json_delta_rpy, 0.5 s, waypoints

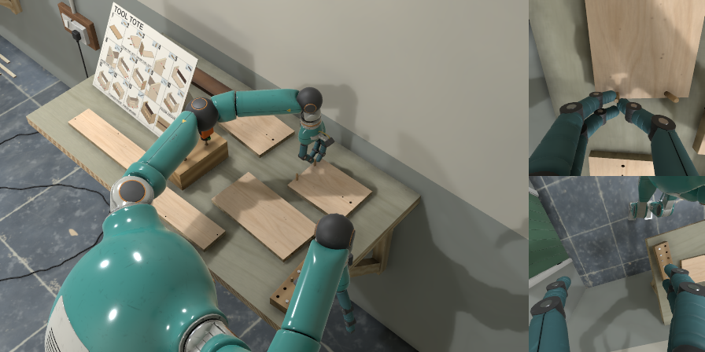R 316 -305 326, 0 0 -100, 0 100 0, 126, tips 0 -75 146, 12 74 147, -12 74 147. L 659 254 46, 6 -4 -100, -98 -17 -5, 0, tips 0 9 145, 12 -9 147, -12 -3 145. Base. Camera -165 -908 1605, 32 57 -76, 85 -52 -3

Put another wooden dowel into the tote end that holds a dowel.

{"right": {"position": {"x": 1.0, "y": 1.2, "z": 0.3}, "rotation": {"roll": -0.1, "pitch": 0.0, "yaw": 0.0}}, "left": {"position": {"x": 0.2, "y": 1.8, "z": -4.6}, "rotation": {"roll": 0.0, "pitch": 0.2, "yaw": 0.0}, "thumb": {"thumb_x": 0.0, "thumb_y": -3.0, "thumb_z": -1.2}, "index": {"index_x": 0.0, "index_y": 5.4, "index_z": -1.9}, "middle": {"middle_x": 0.0, "middle_y": 0.1, "middle_z": 0.3}}, "base": {"forward": 0.0, "left": 0.2, "turn_left": 0.0}}
